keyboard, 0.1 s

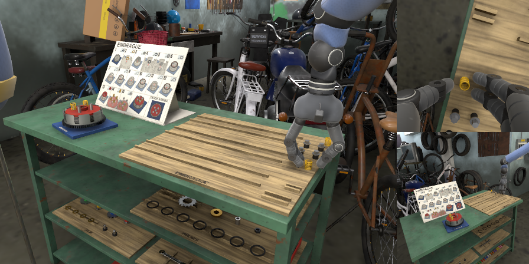R 290 363 721, 0 100 1, -93 0 38, 30, tips 0 -27 177, 15 26 178, -15 26 178. Base. Camera 403, 0 37 93, 100 0 0

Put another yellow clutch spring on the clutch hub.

> x2 thumb 0 3 0 index 0 -3 0 middle 0 -2 -1
